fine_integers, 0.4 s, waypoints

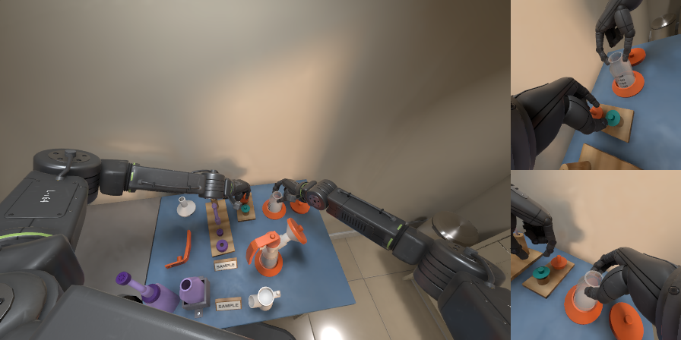R 547 38 103, -13 44 -89, 91 42 7, 25, tips 13 23 104, 20 61 105, 7 62 105, -9 36 47, -18 35 43. L 501 154 102, -4 -8 -100, -94 35 0, 13, tips 12 -21 104, 13 -57 105, 5 -37 63, -8 -34 56, -18 -33 51. Base. Camera 130 19 726, 63 16 -76, 24 -97 0
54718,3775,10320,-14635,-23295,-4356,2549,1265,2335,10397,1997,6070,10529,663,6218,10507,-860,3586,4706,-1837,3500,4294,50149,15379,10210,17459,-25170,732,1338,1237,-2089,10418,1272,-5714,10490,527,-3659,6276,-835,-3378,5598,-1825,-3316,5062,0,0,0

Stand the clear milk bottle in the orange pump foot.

49998,270,10165,-14583,-23265,-4313,1060,1762,5534,8897,1769,4147,9934,507,4311,9714,-888,3526,4685,-1805,3500,4285,50152,15376,10213,17462,-25172,722,1336,1234,-2147,10439,1250,-5743,10492,523,-3655,6281,-839,-3378,5606,-1810,-3317,5069,7,2,-1
